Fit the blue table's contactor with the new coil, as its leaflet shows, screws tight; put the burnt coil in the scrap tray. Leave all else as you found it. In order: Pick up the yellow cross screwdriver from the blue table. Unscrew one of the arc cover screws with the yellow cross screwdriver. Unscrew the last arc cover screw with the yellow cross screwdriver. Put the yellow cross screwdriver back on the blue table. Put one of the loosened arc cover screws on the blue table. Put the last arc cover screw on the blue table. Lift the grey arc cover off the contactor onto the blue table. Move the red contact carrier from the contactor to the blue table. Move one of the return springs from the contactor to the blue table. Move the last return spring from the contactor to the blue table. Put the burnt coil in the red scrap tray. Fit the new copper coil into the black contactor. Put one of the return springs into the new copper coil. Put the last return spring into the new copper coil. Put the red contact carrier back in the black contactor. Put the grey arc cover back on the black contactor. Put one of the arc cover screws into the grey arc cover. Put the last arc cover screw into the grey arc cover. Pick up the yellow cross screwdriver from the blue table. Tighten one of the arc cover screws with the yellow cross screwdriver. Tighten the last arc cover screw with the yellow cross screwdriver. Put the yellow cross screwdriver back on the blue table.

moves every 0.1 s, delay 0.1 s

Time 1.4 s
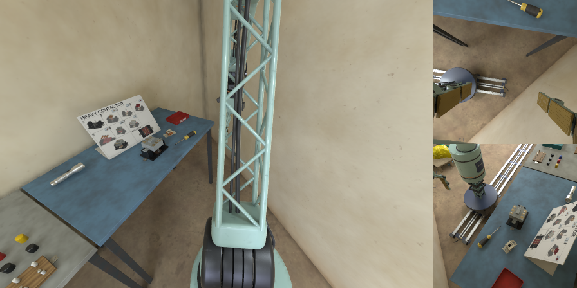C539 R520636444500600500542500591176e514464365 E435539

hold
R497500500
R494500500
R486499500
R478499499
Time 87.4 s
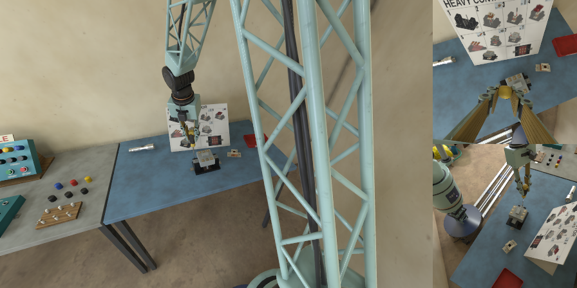C538 R467620420505596526596502473031e505459323 E480538

R499499501500533500500
R499500502500535500500
R500501502500537499500
R500501502500540499500
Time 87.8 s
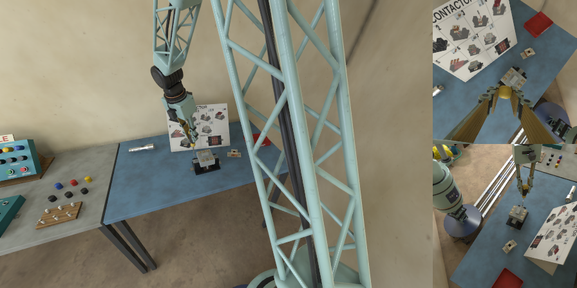C538 R466620421517596520570502428031e499463327 E480538

R500500501500542500500
R501500501500541500500
R501501500500537500500
R500502499500528499500
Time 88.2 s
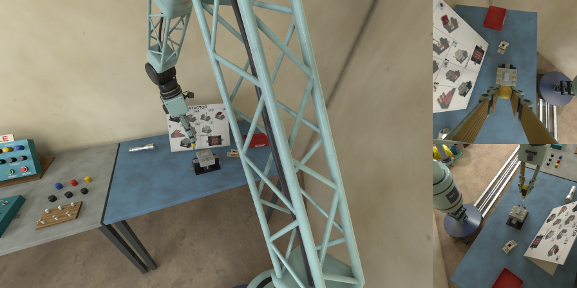C538 R467620421526596506514503401031e495469336 E480538

R500502499500519499500
R500503499500510500500
R500505498
R500504498500494500500
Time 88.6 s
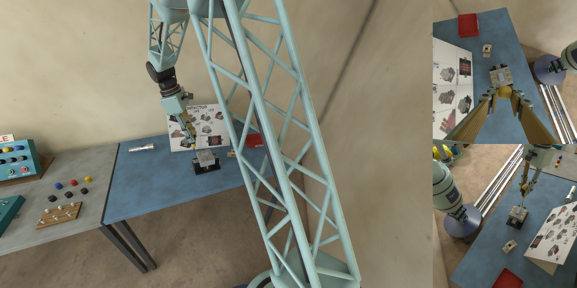C538 R467621421527596499489502401031e493472339 E480538

R501502498500486500500
R501502498500476500500
R502502498499467500500
R502502498499461500500
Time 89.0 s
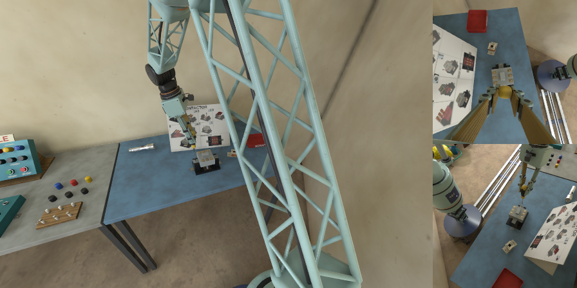C538 R467621420526596508517504402031e495467333 E480538

R503502499499458499500
R502502500498459499500
R502502501498462498500
R501502501498464498500
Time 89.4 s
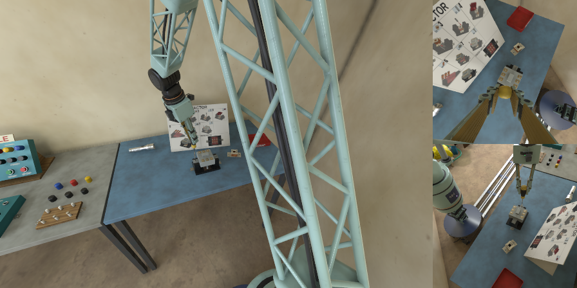C538 R468621420516596522572504430031e501461325 E480538

R501502500499466498500
R501502501499469498500
R501502501499471498500
R501502501499474498500
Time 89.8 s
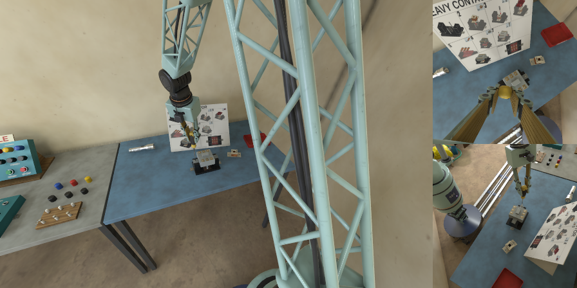C538 R468621420503596527597504474031e507459322 E480538

R501502501500475499500
R501502501500476498500
R500502501500477498500
R500502501500478499500
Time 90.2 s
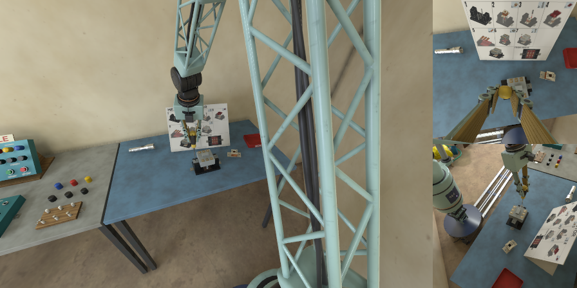C538 R468621420493596526599503513031e511458322 E480538

R501502501501478499500
R501502501501478499500
R500502501501478498500
R500502501500478498500
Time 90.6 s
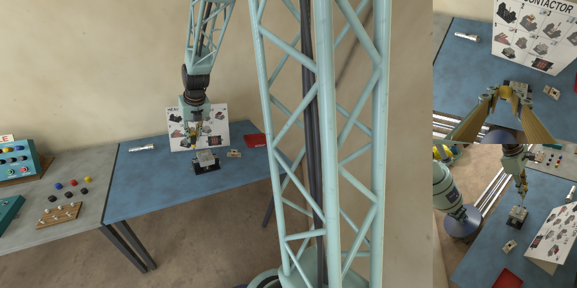C538 R468621420484596523589504546031e515458324 E480538

R501502501500477499500
R501502501501476499500
R500502502501476498500
R499502502501474498500
